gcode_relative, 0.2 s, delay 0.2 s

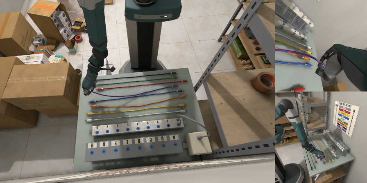R 524 -300 77, 16 -21 -96, 86 -45 24, 0, tips 18 36 106, 19 54 108, 7 45 62. Base. Camera 884 -10 827, -44 -3 -90, -1 100 -3

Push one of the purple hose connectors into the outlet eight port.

G91 G1 X18.4 Y10.5 Z5.5 A7.1 B-7.9 C-5.8 S0.0
M100 (thumb) 0.1 2.6 -1.0
M100 (index) 0.5 -2.6 -2.0
